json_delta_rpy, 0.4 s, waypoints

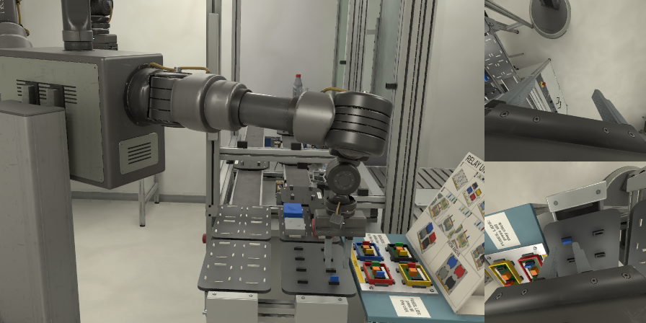R 293 -544 72, 1 -1 -100, -49 87 -1, 29. L 374 293 437, 0 0 -100, 0 100 0, 110. Base. Camera -732 -928 598, 82 51 -26, 54 -84 2

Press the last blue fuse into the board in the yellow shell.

{"right": {"position": {"x": -3.6, "y": 2.2, "z": -13.5}, "rotation": {"roll": 0.3, "pitch": 0.3, "yaw": 0.0}}, "left": {"position": {"x": 1.3, "y": -0.2, "z": -0.4}}}
